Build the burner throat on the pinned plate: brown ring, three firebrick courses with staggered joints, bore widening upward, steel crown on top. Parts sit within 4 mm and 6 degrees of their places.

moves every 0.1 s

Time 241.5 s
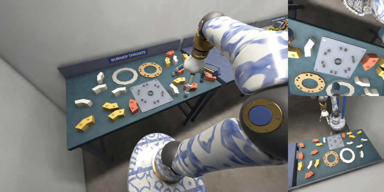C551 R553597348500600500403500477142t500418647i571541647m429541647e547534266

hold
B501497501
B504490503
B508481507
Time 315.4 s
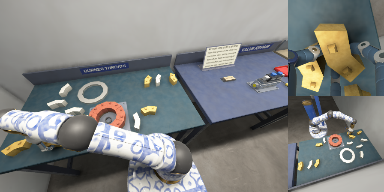C551 R379653295499600499431499427041t500472646i527516646m476512645e458576278

R511464506500504500500
R520465512500508500500i479487491
R532471520500512500500
R540478525499515500500
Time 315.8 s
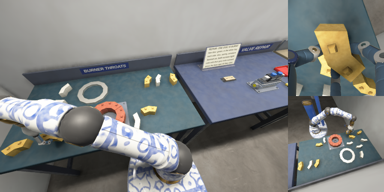C551 R385640298498600499426498433041t500473646i527516646m476513645e466564279

R545483527499517500500i479486490m519494492
R546487527499517500500
R545490528500517499500
R546492528500518499500e527479500
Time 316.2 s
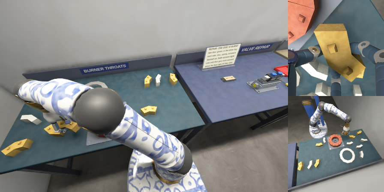C551 R406633312497600499410497457041t500473646i528515646m477513645e480550281

R545493527499518500500e526482499
R545493527499517500500
R546494528499517499500m518495493
R546494528500518499500
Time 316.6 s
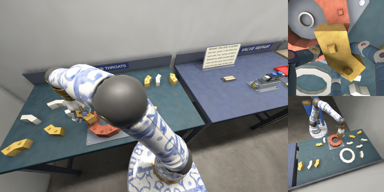C551 R426630324497600499402496482041t500473646i528515646m477513645e492543281

R545495528500518499500
R545495528499517499500
R545495528499517499500
R546495527499517500500
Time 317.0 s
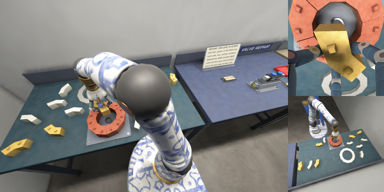C551 R445629336497600499400497508041t500473646i528515646m477514645e502539283

R543495525500516500500
R539496523500515499500
R529496518500512499500
R518497512500507499500
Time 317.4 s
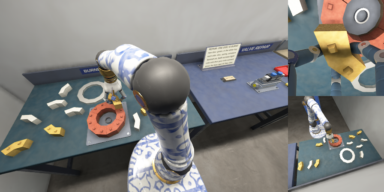C551 R461627346496600499405497530041t500473646i528515646m477514645e509537284

R509498505500503500500t501513495i478487490m519495493
R503499501500501500500
hold
hold
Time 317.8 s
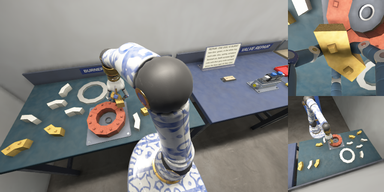C551 R464627347496600499405497532041t500473646i528515646m477514646e510536285

R498503499499499498500
R497508499499498497500
R497515498
R498519497
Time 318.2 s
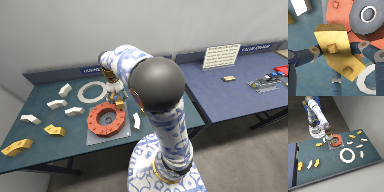C551 R463630347499600498405500531041t500473646i528515646m478514646e507538286

R498519497t501513495m518496493e490503501
R497518498
R498514498
R499509499
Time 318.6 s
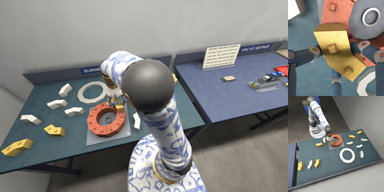C551 R462638346499600498405500531041t500473646i528515646m478514646e503539286

R499506499
R499504499t501510496i482490493m513496495
R500503499t500503499i494497498m505499499
Rt500499500i501500500m499500500
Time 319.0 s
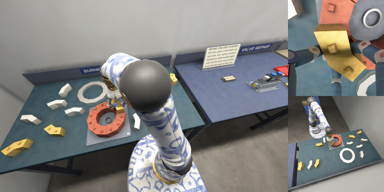C551 R462641345499600498405500531042t500473646i529516647m477514646e502539287

R500500500t500499500i501500500m499501500
Rt500498500i501500500m499501500
Rt500498500i501501500m498502500
Rt500494500i504503500m494504500
Rt500490500i507505500m490506500
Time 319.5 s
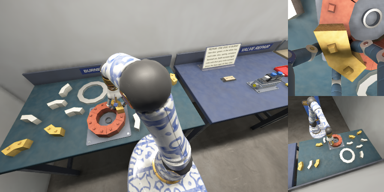C551 R462641345499600498405500531052t500467646i533518647m473517646e502539287

R500500500t500492501i504503500m492504501
Ri501501500
Rt500499500i498500500
R500495500
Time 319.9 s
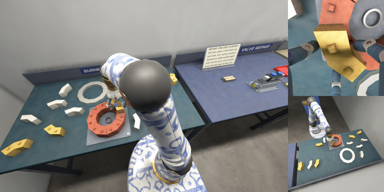C551 R462641345499600498405500531063t500461647i535520647m466520647e502539287

R500489500
R500480500
R501472500500499500500
R504473500500498500500
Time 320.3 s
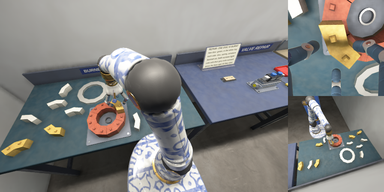C551 R462631345499600498405499530063t500461646i534520647m466520647e505538285

R507480500500496500500
R513489501500492500500
R520496501500487500500
R526502501500484500500
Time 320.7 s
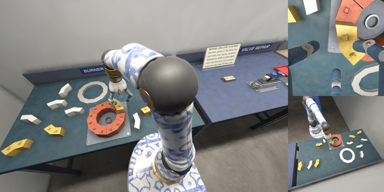C551 R469627346499600498401499515063t500461646i534520647m466520647e511536284

R529506501500483500500
R531509501500482500500
R531511501500481500500
R530513501501482499500
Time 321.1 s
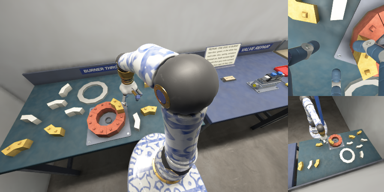C551 R482632346499600498401498488063t500461646i534520647m466520647e518534283

R529514501501482499500
R530515501500481500500
R530515501500482500500
R530515501501482499500
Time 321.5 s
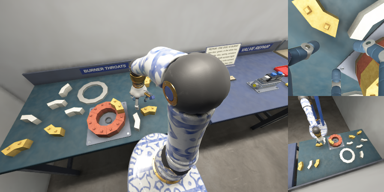C551 R495638347499600499408499462063t500461646i534520647m466520647e521534283

R530515501501482499500
R528514501500483500500
R526513501500484500500
R520512500501488499500
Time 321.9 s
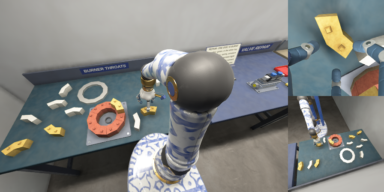C551 R505644347499600499419499442063t500461646i534520647m466520647e523534284

R512510500501492499500
R506506500
R502502501500499500500
hold
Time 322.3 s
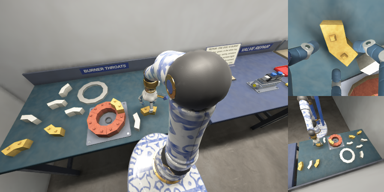C551 R509647347500600500423500436063t500461646i534520647m466520647e523534285

hold
R499503500
R499507501t500501500i499499500m501499500
R499512501500501500500t500503500i495497499m505496499
R500515500t500502500i498498500m502498500
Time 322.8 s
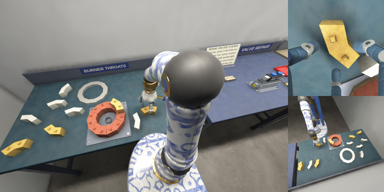C551 R508650348500600500423500437060t500462646i533519647m467519647e521535287

R500517500t500504500i496497500m505497500
R500516500t500504500i496498500m504498500e488504508
R500512500t500504500i496498500m505498500
R500507500t500504500i496498500m505497500
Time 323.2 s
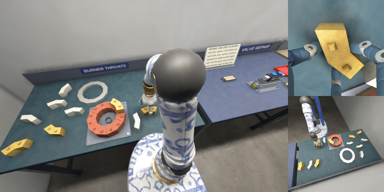C551 R508656348500600499422499437050t500466646i529517646m472516647e516536290

R500503500t500504500i501500500m504497500
R500501500t500504500m499500500
Rt500502500i496498499m504498499
Rt500507498i486493496m512494496
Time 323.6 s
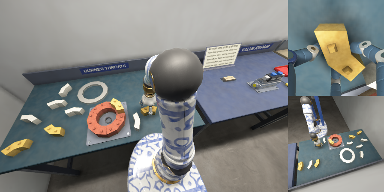C551 R508657348500600500422500437047t500470646i529517647m474515647e516536291

R500499500t500512496i479488492m519489492
R499494499501502500500t500515494i477487490m521489490
R497487497501505500500m520491490
R494479495500510500500m519494491
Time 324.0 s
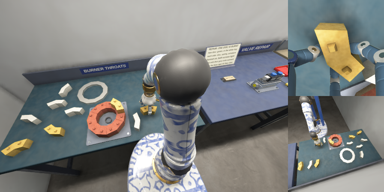C551 R508654347500600501420500440041t500472646i527515646m477511646e517536288

R491473494500514500500m519494492
R489471493500517500500t500512495i479489491
R488471492499518501500m519495492
R487474491499519501500
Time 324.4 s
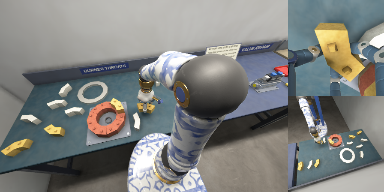C551 R503641344499600500407499463040t500473645i527515646m477511645e525533280

R488478491500519500500
R488482491500520500500
R487484492499520501500
R487486492499519501500m520496492
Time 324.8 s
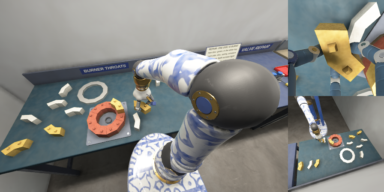C551 R498634340499600501401499489040t500473645i528515646m477511645e531533276

R487487492500519500500
R488488491500519500500
R488489491499519501500
R488490492499519501500
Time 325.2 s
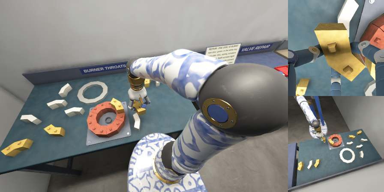C551 R492629336499600501401499517041t500473645i528515646m478512645e534532274

R487490492500519501500
R487491491500519501500
R488493491499520501500
R488495492499520500500
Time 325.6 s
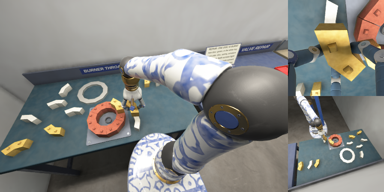C551 R486625332498600501412498548041t500473645i528515647m478513645e535532272

R488496492500519500500
R488498492500519501500i477489490m519496492
R487499491499519501500
R487499491499519501500
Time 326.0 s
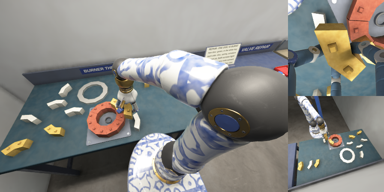C551 R481625329498600501430498571041t500473645i528516646m478513645e534532272

R487500492500519501500t501510496
R488500491500519501500
R488501491499519501500
R488501491499519501500
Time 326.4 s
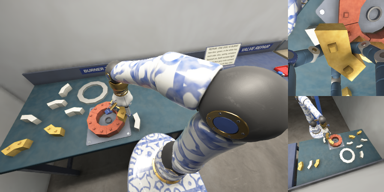C551 R476625325498600501450498586041t500473645i528516646m478513645e533532272

R488501492500519500500
R488500492500517500500
R489500493499515501500
R493500495499512501500
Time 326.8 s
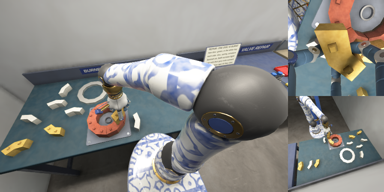C551 R470625322498600501476498597041t500473645i528516646m478513645e531532273

R496501497500507501500t501509497i476489490m519496493
R498500498500503501500
hold
hold
hold
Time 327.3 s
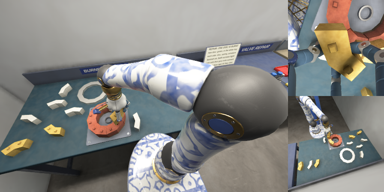C551 R470626321497600501481498598041t500473645i528516647m478513646e530532272

R500506501500498500500
R500512501501497500500t501509497i475490489m519497492
R499517501
R498519501
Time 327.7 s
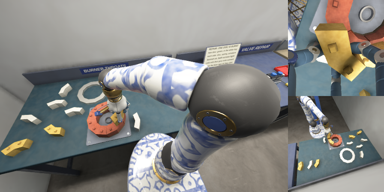C551 R470629321497600502478498598041t500473645i528516646m478513646e528532274

R497519501t501509497
R496517501t501508497m519497493
R497514501t501508497
R498510501t501508497
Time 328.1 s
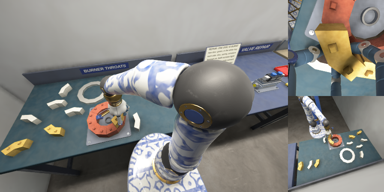C551 R468638322497600502478498598041t500473645i528516646m477513646e524533276

R499506500t501508497
R500504500t501506498i481492493m513496495
R500503500t500502499i493497498m505499498
R500502501t500499500i501500500m500501500
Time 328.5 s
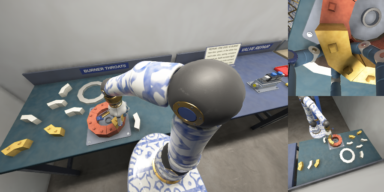C551 R468640322497600502478498598041t500473645i528516647m477513646e522533277

R500501500t500499500i501501500m499501500
Rt500498500i501501500m499502500
Rt500498500i501501500m498502500
Rt500494500i504503500m494505500
Rt500492501i507504500m490506501
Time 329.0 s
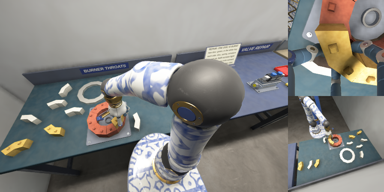C551 R468641322497600502478497598049t500469645i531518647m474515646e522533277

Rt500492501i504503500m492505501
Ri501500500
Rm498501500
R500495500
